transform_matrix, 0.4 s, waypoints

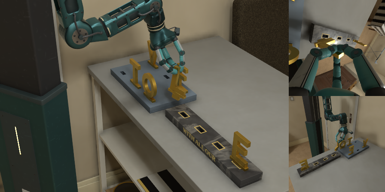R 328 -276 180, -16 -63 -76, -59 -56 58, 4, tips 0 -5 152, 5 3 153, -17 10 151. Base. Camera -932 -859 895, 75 42 -51, 49 -87 -1
matrix: 0.790 -0.591 -0.165 0.328 -0.547 -0.556 -0.625 -0.276 0.278 0.584 -0.763 0.180; gripper: 0.004; thumb: 0.000 -0.005 0.152; index: 0.005 0.003 0.153; middle: -0.017 0.010 0.151
base: 0.000 0.000 0.000

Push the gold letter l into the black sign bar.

matrix: 0.570 -0.742 -0.354 0.308 -0.728 -0.255 -0.637 -0.307 0.382 0.620 -0.685 0.157; gripper: 0.043; thumb: 0.000 0.028 0.126; index: -0.034 -0.020 0.111; middle: 0.020 -0.012 0.120
